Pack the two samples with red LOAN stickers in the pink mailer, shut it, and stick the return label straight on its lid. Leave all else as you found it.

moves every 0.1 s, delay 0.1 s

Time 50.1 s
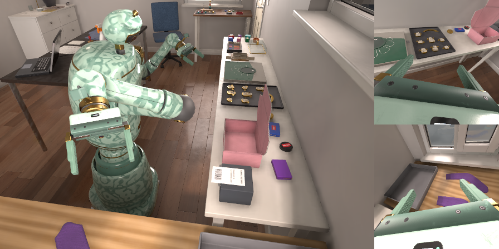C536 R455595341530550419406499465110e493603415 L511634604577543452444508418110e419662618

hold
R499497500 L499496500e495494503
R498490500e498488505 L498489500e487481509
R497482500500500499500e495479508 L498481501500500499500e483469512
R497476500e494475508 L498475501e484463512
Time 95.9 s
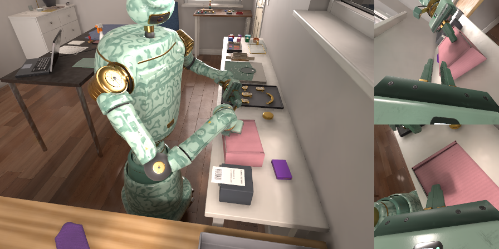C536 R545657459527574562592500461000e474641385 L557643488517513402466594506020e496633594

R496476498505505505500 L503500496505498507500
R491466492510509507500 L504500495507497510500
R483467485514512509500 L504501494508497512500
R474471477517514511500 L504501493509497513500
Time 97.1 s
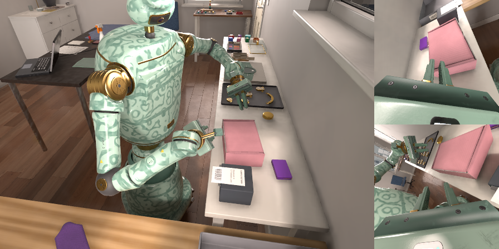C536 R515636421542541581545569443036e429650378 L563644480511554417420554525012e529612593

R476509456518516512500e458502513 L504500493509496514500
R479511456518516511500e465501514 L503500493509496514500
R482513458518515511500e472501514 L503500493510496514500
R487515461517515511500e481503514 L503500493510497514500
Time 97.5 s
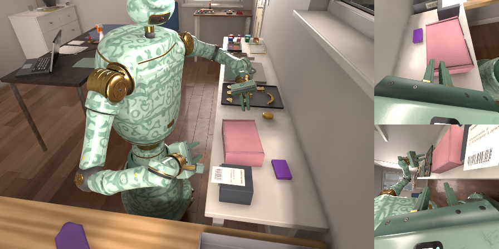C536 R506641402554528579519588456036e414651383 L564644477503567425409533525012e536618585

R493518464518516512500 L503500494509497514500
R500520470518516512500 L502500494509497513500
R506520476518515511500 L502500494508497512500
R512519482518515511500 L502500495507497510500
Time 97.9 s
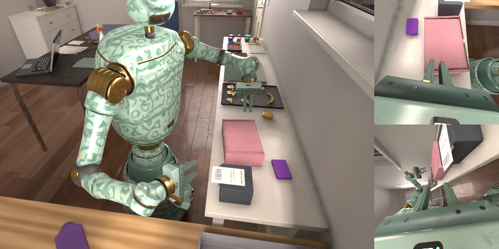C536 R506649389567519572495598480036e411653389 L566645474492575434403511524012e543620576

R516517489517514511500 L501499497505498507500
R516512498513511509500
R514507504508508506500
R508503504 L499500500500500500500
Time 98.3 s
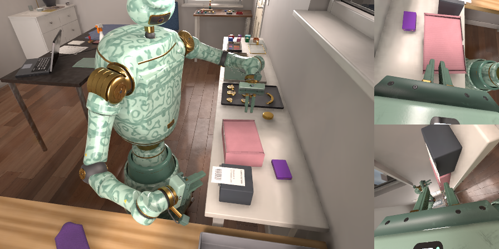C536 R512654386576515564481598500036e414657394 L566644473488577437403503522012e546620573

R503500501501501501500
R500500500
hold
hold
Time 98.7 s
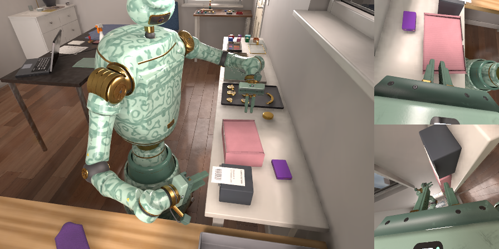C536 R513655387577515563479598502036e415658396 L566644473488577437403503522012e546620573

hold
R501502501500502499500
R503503502500503499500
R507503505500502500500
R510502508
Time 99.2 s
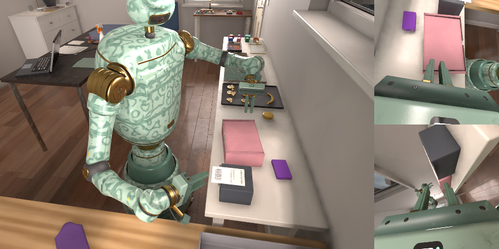C536 R514656388578514560480598503036e415659398 L566644473488577437403503522012e546620573

R511502509
R511502509e509504506
R510502508e510504506
R510501508
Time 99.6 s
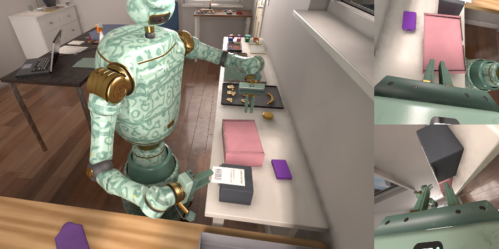C536 R519657392578514560479598503036e419660401 L566644473488577437403503522012e546620573

R506501505
hold
hold
hold
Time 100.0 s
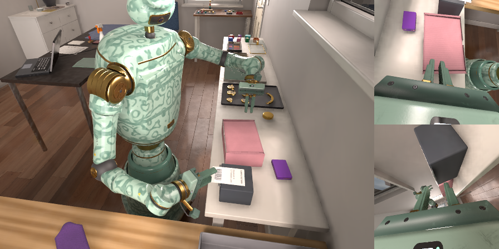C536 R521657393578515560479598503036e420661401 L566644473488577437403503522012e546620573

R500499500500500500464
hold
hold
hold
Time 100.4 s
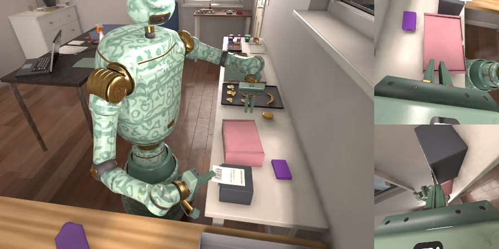C536 R521657393578514560480598503000e420661401 L566644473488577437403503522012e546620573

R499499500
R496490501
R492479501
R489471502
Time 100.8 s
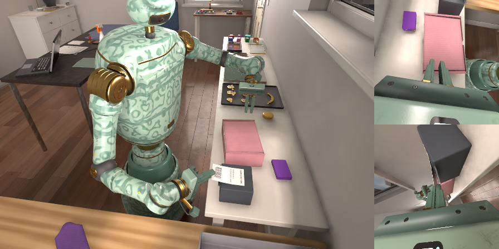C536 R520652393578514560479598503000e419660400 L566645473488577437403503522012e546620573

R490468504500500501500
R497470511500499504500
R506474521501498506500e511500495
R517480533501498507500e521503499
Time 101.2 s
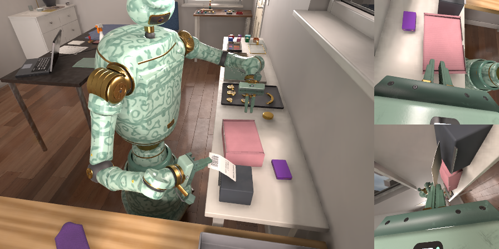C536 R518640398577519561474597503000e420659398 L566644473488577437403503522012e546620573

R525485542501498508500e528504500
R529489546501498508500e532503501
R530490546501498508500e537502502
R530491547500498508500e541501503
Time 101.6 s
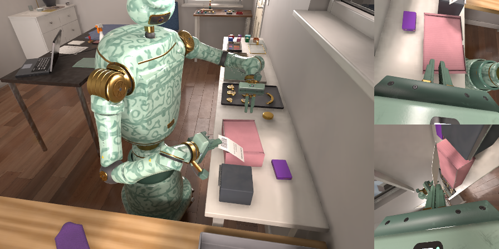C536 R530635417572527564463593504000e433661399 L566644473488577437403503522012e546620573

R530491547500498508500e543499505
R530491547501498509500e545496507
R530491546501498509500e546493509
R528493544501498508500e542490505
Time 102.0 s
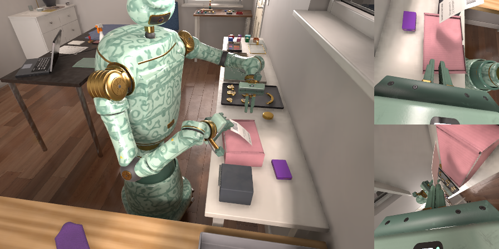C536 R542631437566535567451587503000e452659402 L566644473488577437403503522012e546620573

R525497540500498508500e535487496
R517506527500498506500e521489491
R509512514500499504500e507496496 L500499500
R503510505
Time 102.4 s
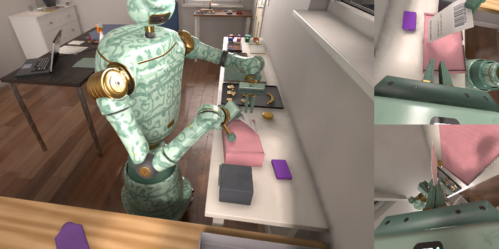C536 R550632450561540568443582502000e462656400 L566645473488577437403503522012e546620573

hold
hold
hold
R500509500500500502500
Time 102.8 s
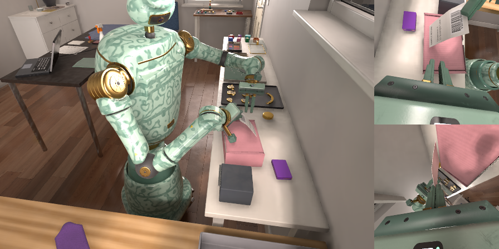C536 R550633450561541568443582502000e461656401 L566644473488577437403503522012e546620573

R500518500501500503500 L499500498
R498521500501500504500 L499503487
R494519500500500504500 L498506475500499500500
R491517500500500504500 L498507466
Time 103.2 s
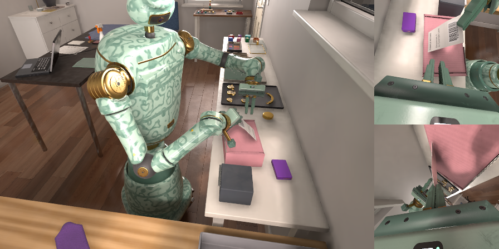C536 R549641450558543569438579502000e458657401 L566646468488577437402503522012e548622568

R490516500500500503500 L497508462
R490516501500500503500 L497509463
R491516501500500503500 L497511467
R493516500500500503500 L498513476500499499500
